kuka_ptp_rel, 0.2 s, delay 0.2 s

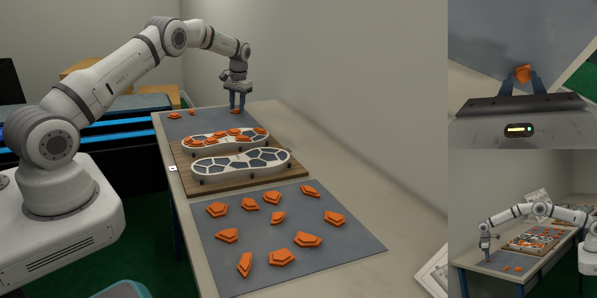R joints -15 61 49 0 70 1, 764 194 13, 0 0 -100, -25 97 0, 36. Torso joints 464. Base. Camera 27 -656 456, 54 68 -50, 79 -61 2

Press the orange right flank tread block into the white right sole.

GRIP(19.9)
